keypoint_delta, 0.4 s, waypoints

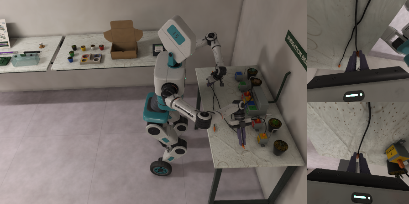R 499 1377 967, 12 83 -55, 99 -4 16, 12. L 378 1377 1556, -19 88 45, -91 2 -42, 12. Base. Camera 1426, -4 71 71, 100 6 0

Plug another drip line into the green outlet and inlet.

R497417540519527556495522543 L505404518547523456523520450 B500500500
